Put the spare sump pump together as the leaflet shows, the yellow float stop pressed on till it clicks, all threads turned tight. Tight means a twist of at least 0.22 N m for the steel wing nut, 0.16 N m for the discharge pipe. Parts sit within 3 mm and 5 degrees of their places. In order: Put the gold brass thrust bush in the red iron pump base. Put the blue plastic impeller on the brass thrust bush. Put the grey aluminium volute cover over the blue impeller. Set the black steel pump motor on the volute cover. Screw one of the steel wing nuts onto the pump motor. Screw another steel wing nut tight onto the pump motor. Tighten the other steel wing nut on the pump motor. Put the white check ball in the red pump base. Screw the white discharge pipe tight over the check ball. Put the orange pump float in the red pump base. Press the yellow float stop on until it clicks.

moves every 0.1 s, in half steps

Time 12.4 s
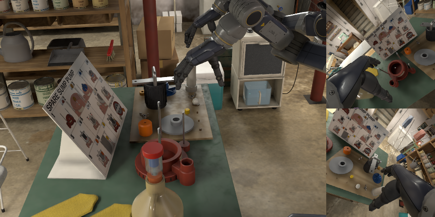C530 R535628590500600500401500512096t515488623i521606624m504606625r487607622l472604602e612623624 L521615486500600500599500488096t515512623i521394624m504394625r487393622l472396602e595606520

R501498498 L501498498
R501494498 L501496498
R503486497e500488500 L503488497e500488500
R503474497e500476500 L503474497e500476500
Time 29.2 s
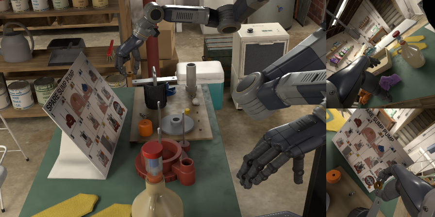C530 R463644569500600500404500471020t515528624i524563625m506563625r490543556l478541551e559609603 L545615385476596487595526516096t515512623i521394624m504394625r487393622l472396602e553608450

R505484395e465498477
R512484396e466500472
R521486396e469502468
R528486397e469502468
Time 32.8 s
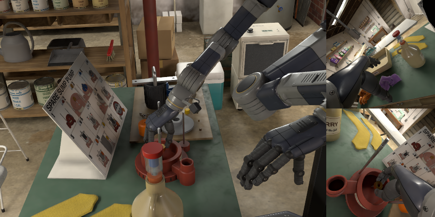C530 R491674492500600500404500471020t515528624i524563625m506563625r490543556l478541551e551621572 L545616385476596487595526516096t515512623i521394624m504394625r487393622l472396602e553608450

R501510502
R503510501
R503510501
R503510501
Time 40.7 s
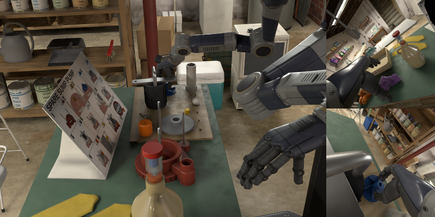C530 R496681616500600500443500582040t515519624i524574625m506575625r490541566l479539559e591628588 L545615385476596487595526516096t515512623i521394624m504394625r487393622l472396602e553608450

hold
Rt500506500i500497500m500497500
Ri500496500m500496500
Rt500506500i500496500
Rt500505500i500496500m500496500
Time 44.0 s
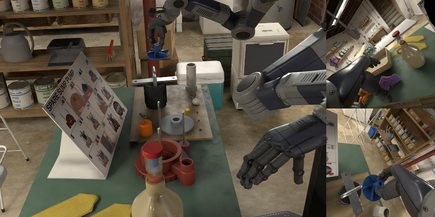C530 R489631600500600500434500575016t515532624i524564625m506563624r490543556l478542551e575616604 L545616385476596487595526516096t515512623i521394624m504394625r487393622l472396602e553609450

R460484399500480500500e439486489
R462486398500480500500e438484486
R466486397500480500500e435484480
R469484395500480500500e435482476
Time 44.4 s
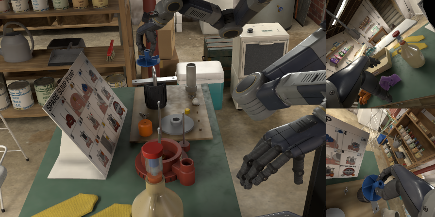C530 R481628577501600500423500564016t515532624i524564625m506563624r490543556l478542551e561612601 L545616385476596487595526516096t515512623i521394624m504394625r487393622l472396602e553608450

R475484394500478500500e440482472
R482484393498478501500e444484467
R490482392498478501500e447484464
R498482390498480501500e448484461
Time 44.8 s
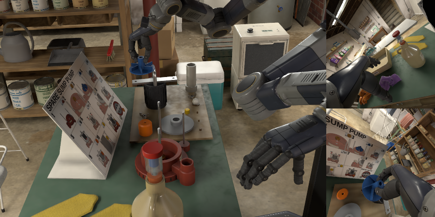C530 R477625554501600500414501551016t515532624i524564625m506563624r490543556l478542551e549609594 L545615385476596487595526516096t515512623i521394624m504394625r487393622l472396602e553608450

R505484391499480503500e452486456
R512486392500478500500e456488455
R519484393500478500500e459486451
R526484394500480500500e461486448
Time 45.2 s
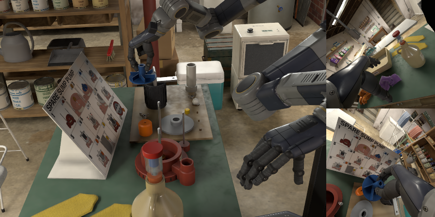C530 R479622530500600500407500536016t515532624i524564625m506563624r490543556l478542551e539606584 L545616385476596487595526516096t515512623i521394624m504394625r487393622l472396602e553608450

R532484396498480501500e465486446
R534486397498480501500e468486442
R534486397500478500500e469484437
R535490398500480500500e475486434
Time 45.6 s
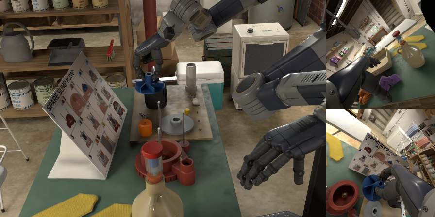C530 R486619507500600500402500521016t515532624i524564625m506563624r490543556l478542551e531602571 L545616385476596487595526516096t515512623i521394624m504394625r487393622l472396602e553609450

R532514406500482500500e488498443
R528544420498484501500e501512457
R519576453498490501500e518530482
R510598484e530540503
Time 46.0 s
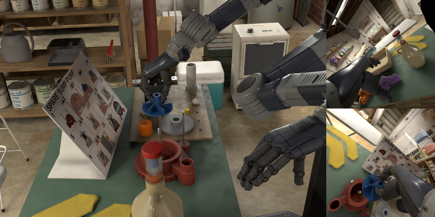C530 R491632492500600501401500512016t515532624i524564625m506563624r490543556l478542551e531605562 L545616384476596487595526516096t515512623i521394624m504394625r487393622l472396602e553609450

R503608501e536542514
R502610504e537540513
R502606504e535536508
R503596501e529530504
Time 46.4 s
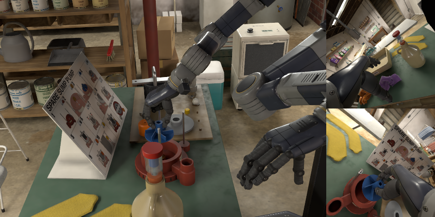C530 R491655492500600500401500512016t515532624i524564625m506563624r490543556l478542551e539613564 L545616385476596487595526516096t515512623i521394624m504394625r487393622l472396602e553608450

R503574501
R503550501
R501524502500500500500
hold
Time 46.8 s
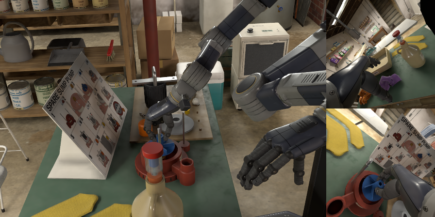C530 R491665492500600500401500512016t515532624i524564625m506563624r490543556l478542551e543617564 L545616385476596487595526516096t515512623i521394624m504394625r487393622l472396602e553609450

hold
hold
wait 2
R504502503498500501500
R504508503496500500500
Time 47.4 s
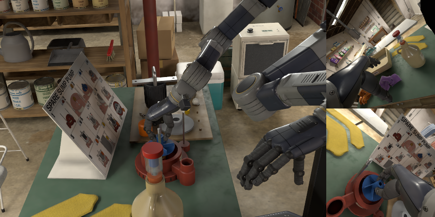C530 R491665492500600499401500512016t515532624i524564625m506563624r490543556l478542551e543617564 L545616385476596487595526516096t515512623i521394624m504394625r487393622l472396602e553609450

R504510503
R504510503497500499500
R504510503
R502510504
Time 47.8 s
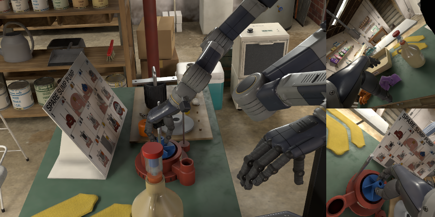C530 R491668492501600498401501512016t515532624i524564625m506563624r490543556l478542551e544618565 L545616385476596487595526516096t515512623i521394624m504394625r487393622l472396602e553609450

R501510502
R503510501
R503510501
R503510501
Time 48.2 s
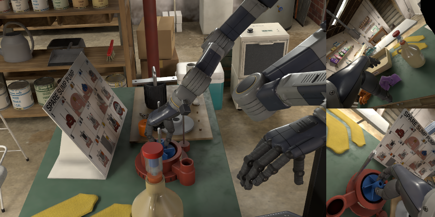C530 R491671492501600498401501512016t515532624i524564625m506563624r490543556l478542551e545619565 L545616385476596487595526516096t515512623i521394624m504394625r487393622l472396602e553609450

R503508501
R503508501
R501510502
R501510502
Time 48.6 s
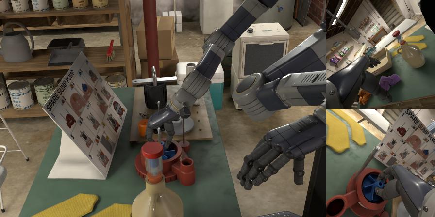C530 R491673492501600497401501512016t515532624i524564625m506563624r490543556l478542551e546620565 L545616385476596487595526516096t515512623i521394624m504394625r487393622l472396602e553609450

R503510501
R503508501
R501504502
R501500502
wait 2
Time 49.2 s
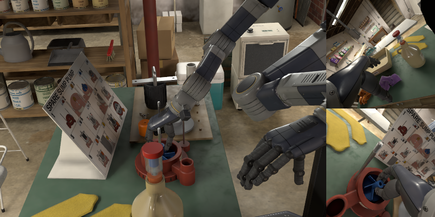C530 R491675492501600497401501512016t515532624i524564625m506563624r490543556l478542551e546620565 L545616385476596487595526516096t515512623i521394624m504394625r487393622l472396602e553609450

hold
Rt500509497m499496499
R501500502t500504499i500497499m500498499
Rt500499500i500501500m500501500
Rt500498500i500502500m501502500
R503500501t500497500i500503500m500503500
Rt500497500i500504500m500504500
Rt500494500i500505500m500505500r500499502l500499501
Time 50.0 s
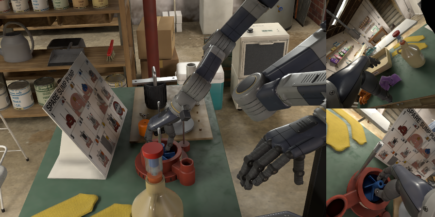C530 R491675492501600497401501512024t515528624i524568625m506567624r490543556l478542551e546620564 L545616385476596487595526516096t515512623i521394624m504394625r487393622l472396602e553609450

Ri500503500r500498506l500500503
Rm500502501r500498504l500499504
Rr500497504l501497504
Rr500498504l501498505
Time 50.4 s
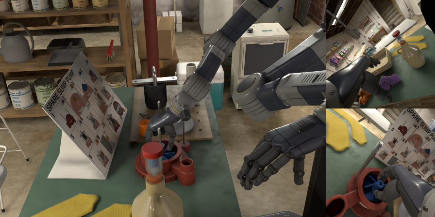C530 R491675492501600497401501512031t515524624i524570625m506570625r490540561l478539556e546620564 L545616385476596487595526516096t515512623i521394624m504394625r487393622l472396602e553609450

hold
hold
R501476502r500500502l500500502e488490503
R501450502e482484504
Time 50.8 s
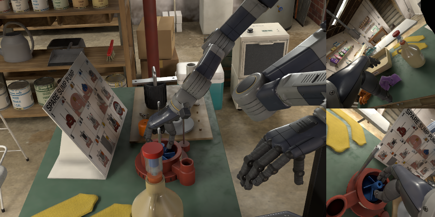C530 R491671492500600497401501512031t515524624i524570625m506570625r490539565l479539559e545619565 L545616385476596487595526516096t515512623i521394624m504394625r487393622l472396602e553609450

R501424502r500501501e479480503
R503406501r500501501e473476500
R503394501503500501500e467470496
R503390501e464466491
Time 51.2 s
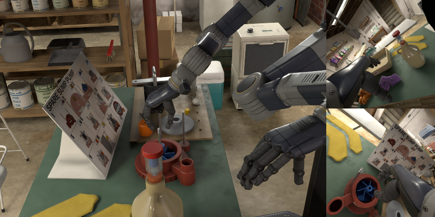C530 R491651492500600498401500512031t515524624i524570625m506570625r490540566l479539560e540614565 L545616385476596487595526516096t515512623i521394624m504394625r487393622l472396602e553608450

R502388504e463462489
R504392509t500496500i500504500m500505500e464462491
R508402525502506499500t500487500i500513500m500513500e470466497
R513422545502514499500e481476507
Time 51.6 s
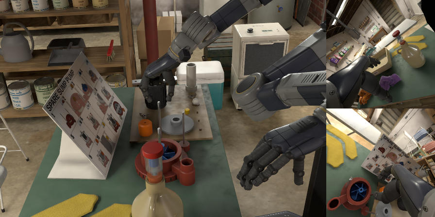C530 R492628496500600499401500515047t515516624i524578625m506578626r490540566l479539560e533607564 L545616384476596487595526516096t515512623i521394624m504394625r487393622l472396602e553609450

R519470566502522499500t500491500m500508500
R522518583502530499500
R523550589500532500500
R525562588500530500500e561544553
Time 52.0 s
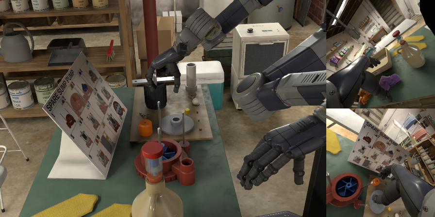C530 R497633514500600499407500536057t515510624i524583625m506583625r490540566l479539560e539612572 L545616385476596487595526516096t515512623i521394624m504394625r487393622l472396602e553609450

R524564586502530499500e566540550
R524564586502530499500e573538545
R524566586500530500500e578538542
R523568584500530500500e580534537
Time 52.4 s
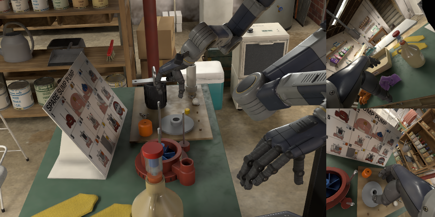C530 R501648532500600499417501556057t515510624i524583625m506583625r490540566l479539560e556621583 L545616385476596487595526516096t515512623i521394624m504394625r487393622l472396602e553608450

R522572578503528501500e579528526
R520578568503526501500e573522518
R513584545500516500500e559516511
R508588525e541510507
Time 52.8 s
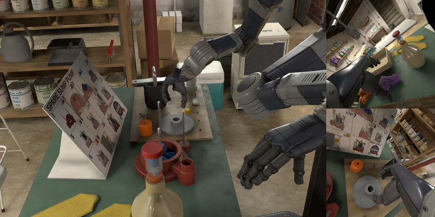C530 R505666545500600499427501568057t515510624i524583625m506583625r490540566l479539560e572626588 L545615385476596487595526516096t515512623i521394624m504394625r487393622l472396602e553609450

R505572511e523504502
R504548503
R502524499
hold
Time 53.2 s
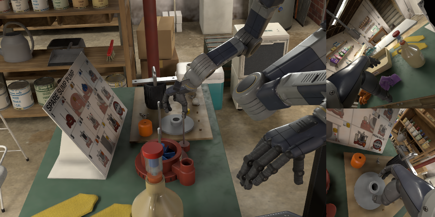C530 R505675545500600499427500568057t515510624i524583625m506583625r490540566l479539560e576627588 L545616385476596487595526516096t515512623i521394624m504394625r487393622l472396602e553608450

hold
R503498501
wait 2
R501516502502500499500
R501534502
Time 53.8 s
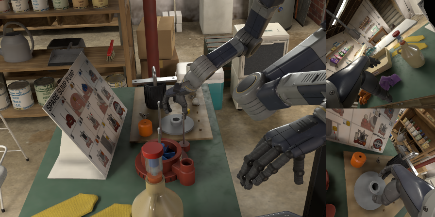C530 R505678546500600500427500568057t515510624i524583625m506583625r490540566l479539560e576627587 L545616385476596487595526516096t515512623i521394624m504394625r487393622l472396602e553608450

R503540501
R503534501500502500500
R503518501
hold
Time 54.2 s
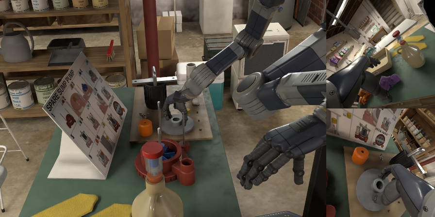C530 R505683546501600500427500569057t515510624i524583625m506583625r490540566l479539560e577628586 L545616385476596487595526516096t515512623i521394624m504394625r487393622l472396602e553608450

R503500501
hold
Rt500505500i500495500m500496500
Rt500506500m500495500
Ri500495500m500495500
Rt500504500i500495500m500495500
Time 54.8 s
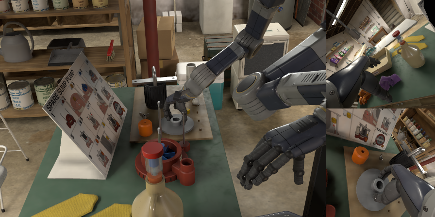C530 R505684546501600500427500569048t515515624i524578625m506579626r490540566l479539560e577628586 L545616385476596487595526516096t515512623i521394624m504394625r487393622l472396602e553608450

Rt500504500i500495500m500495500
Rt500504500i500495500m500495500
Rt500504500i500495500m500495500
Rt500499500i500498500m500494500
Rt500503499m500498499
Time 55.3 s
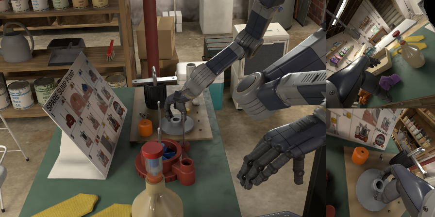C530 R505684546501600500427500569039t515518624i524573625m506572626r490540566l479539560e577628586 L545616385476596487595526516096t515512623i521394624m504394625r487393622l472396602e553608450

Rt501512498i499495499m500495498r500500498l500500498
Rt501517497i499493499m500494498r500500497l501500497
Rm500494498
Rt501516497i499492499m500492498r500500497l501501497
Rt501515497r500500497
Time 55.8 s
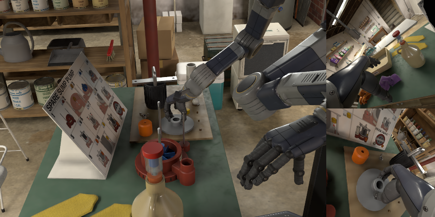C530 R505684546501600500427500569037t515520624i524572626m506572625r490540562l479540556e577628586 L545616385476596487595526516096t515512623i521394624m504394625r487393622l472396602e553608450

Ri499492498l500500498
Rr500500497l500500498
hold
R500494500r500501497l500501498
R500476500
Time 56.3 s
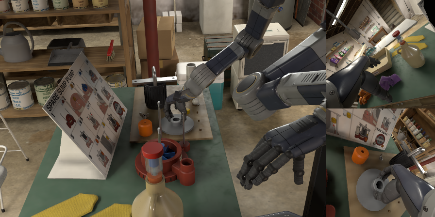C530 R505683546501600500427500569037t515520624i524572625m506571625r490540559l479540554e577628586 L545616385476596487595526516096t515512623i521394624m504394625r487393622l472396602e553608450

R503452501t501517497r500501498l500501498
R503424501t501519496i499491498m500491497e486492511
R503402501499500503500t501521495i499490498m499490497r499501499e478490510
R503392496t502522495i498489498r499501499l500501499e470490503
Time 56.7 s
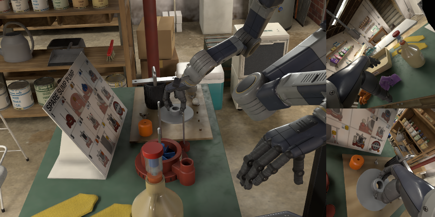C530 R505669546500600500427500568036t515520624i524572625m506571625r490541557l478541552e574626588 L545616385476596487595526516096t515512623i521394624m504394625r487393622l472396602e553609450

R500390491e458488496
R498394477500496500500r500501499e441484489
R495402467500490500500e430480483
R493422463500486500500e434478483
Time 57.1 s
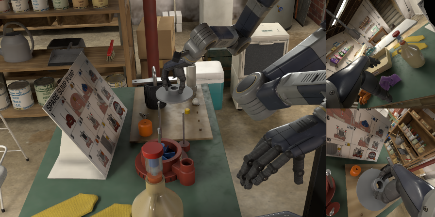C530 R504646541499600500425500566036t515521624i524572626m505571626r490542556l478542551e563623586 L545616385476596487595526516096t515512623i521394624m504394625r487393622l472396602e553609450

R491442464500486500500e446478484
R491452464500486500500e442466495
R492452460500484500500e409426515
R486442444500480500500e390400511
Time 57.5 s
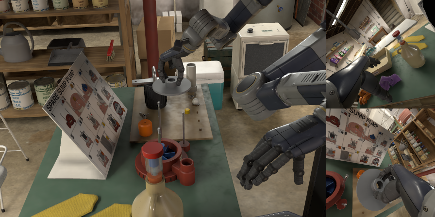C530 R502635533500600500418500557036t515521624i524572626m505571626r490543556l478542551e548614586 L545616385476596487595526516096t515512623i521394624m504394625r487393622l472396602e553608450

R481432429500474500500e401406484
R481428420500472500500e421424461
R483428419500472500500e436432451
R483426419498474501500e441418455
